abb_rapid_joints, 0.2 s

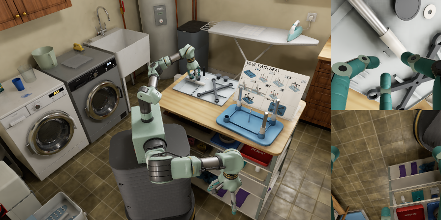R joints 3 134 -6 110 -75 89 74, 334 -455 963, 0 0 -100, 0 100 0, 142, tips 0 -82 147, 71 41 147, -71 41 147. L joints 137 78 -117 79 -125 120 -6, 435 599 935, 22 0 -97, 80 57 18, 33, tips 0 34 147, 17 -10 146, -17 -10 147. Torso joints 179. Base. Camera 68 -1017 1952, 5 78 -63, 99 -13 -9
T_ROB_R: MoveAbsJ [2.6,133.6,-6.3,109.8,-74.7,88.8,74.3], vmax, fine, tool0;
T_ROB_R: g_MoveTo 142.1;
T_ROB_R: Set_thumb [0.0,-81.8,146.7];
T_ROB_R: Set_index [70.7,40.8,146.7];
T_ROB_R: Set_middle [-70.7,40.8,146.7];
T_ROB_L: MoveAbsJ [136.6,78.1,-117.0,79.4,-125.4,119.8,-5.7], vmax, fine, tool0;
T_ROB_L: g_MoveTo 33.2;
T_ROB_L: Set_thumb [0.0,34.3,146.8];
T_ROB_L: Set_index [16.8,-10.0,146.1];
T_ROB_L: Set_middle [-17.0,-10.3,147.1];
Set_torso [179.3];
Set_base [0.0,0.0,0.0];

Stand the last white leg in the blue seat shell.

T_ROB_L: MoveAbsJ [134.0,77.6,-118.9,63.7,-122.3,122.9,-14.2], vmax, fine, tool0;
T_ROB_L: g_MoveTo 33.4;
T_ROB_L: Set_thumb [0.0,34.6,146.7];
T_ROB_L: Set_index [17.0,-10.7,146.1];
T_ROB_L: Set_middle [-17.8,-10.5,147.3];
Set_base [-0.1,0.1,0.0];
